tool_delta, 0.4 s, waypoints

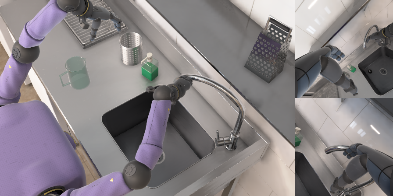R 116 1160 862, 17 97 20, 59 -26 76, 83, tips 17 -11 104, 26 92 106, 7 92 106. L -163 898 936, 0 100 0, -84 0 -55, 83, tips 17 11 104, 26 -92 107, 7 -92 107. Camera 2372, -1 81 58, 100 2 0

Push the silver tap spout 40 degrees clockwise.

R494490503500498498481t500513501i500488500m500488500 L491502508501500502481t500489501i500512500m500512500
